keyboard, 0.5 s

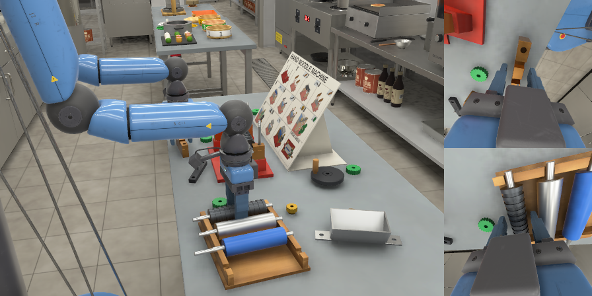R 15 559 865, 0 100 0, 28 0 -96, 52. L -149 564 1283, 0 100 0, -96 0 -27, 45. Base. Camera 600, -2 42 91, 100 4 0

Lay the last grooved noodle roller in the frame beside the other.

R> f1 x40 L> x40
